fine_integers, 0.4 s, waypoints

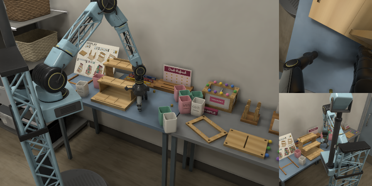R 606 8 22, -3 -6 -100, 61 79 -6, 122, tips 0 -36 175, 30 107 170, 0 109 169, -30 109 168. Base. Camera -137 -1249 1020, 43 74 -52, 85 -52 -3
60566,806,2212,-10126,-29621,1022,12193,0,-3578,17477,3034,10737,17036,0,10945,16882,-3034,10930,16842,0,0,0

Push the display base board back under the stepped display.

60880,318,2597,-9378,-29751,1017,12161,0,-3572,17483,3034,11331,16483,0,10956,16805,-3034,10984,16876,-15,0,10
